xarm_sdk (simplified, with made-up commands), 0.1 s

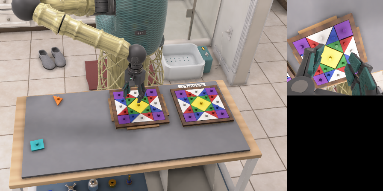R 600 -98 977, 0 0 -100, -61 -80 0, 61. Base. Camera 1800 -341 2124, -71 17 -68, 18 98 6
arm.set_servo_cartesian([599.9, -97.7, 976.9, -180.0, -0.3, -37.3])
arm.set_gripper_position(461)
base.move(0.0, 0.0, 0.0)

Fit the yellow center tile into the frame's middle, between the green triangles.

arm.set_servo_cartesian([614.6, -112.6, 1000.7, -180.0, -0.3, -37.2])
arm.set_gripper_position(528)
base.move(0.1, 0.0, 0.0)
